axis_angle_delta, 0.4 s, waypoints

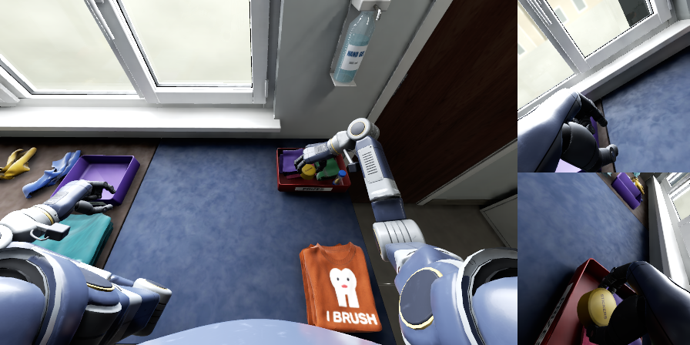R 533 -194 108, 10 0 -100, 6 100 0, 50, tips 15 14 124, 23 79 126, 6 78 125, -11 42 56, -22 42 51. L 362 442 197, 34 -15 -93, -94 0 -34, 17, tips 15 -24 124, 15 -70 125, 6 -43 74, -10 -41 66, -22 -40 59. Base. Head 0 54. Camera 106 0 689, 58 0 -81, 0 -100 0

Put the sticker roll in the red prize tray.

right position: 0.4 -0.4 0.0; rotation: -0.83 -0.53 -0.19 0.2; gripper: 3.5; thumb: 0.1 1.1 -0.1; index: -0.1 -0.6 0.0; middle: 0.0 -0.7 -0.1; ring: 0.0 0.0 0.0; little: 0.1 -0.1 0.1
left position: 0.0 0.0 0.0; gripper: 1.7; thumb: 0.0 0.1 0.0; index: 0.0 0.1 0.0; middle: 0.0 0.0 0.0; little: 0.0 0.0 0.0
base: 0.0 0.0 0.0
